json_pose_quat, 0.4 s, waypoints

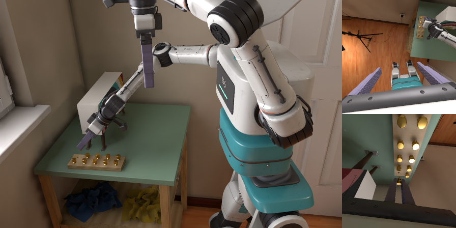R 665 -286 846, 63 -14 -76, 30 95 7, 16. L 372 28 1275, 0 0 -100, 0 -100 0, 128. Base. Camera 386 891 1630, -7 -87 -49, -99 10 -4
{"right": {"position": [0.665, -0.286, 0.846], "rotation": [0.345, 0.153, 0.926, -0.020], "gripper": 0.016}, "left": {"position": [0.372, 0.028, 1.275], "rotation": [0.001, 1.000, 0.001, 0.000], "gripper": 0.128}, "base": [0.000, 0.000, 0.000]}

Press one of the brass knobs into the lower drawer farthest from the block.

{"right": {"position": [0.569, -0.273, 0.859], "rotation": [0.384, 0.363, 0.846, 0.073], "gripper": 0.000}}
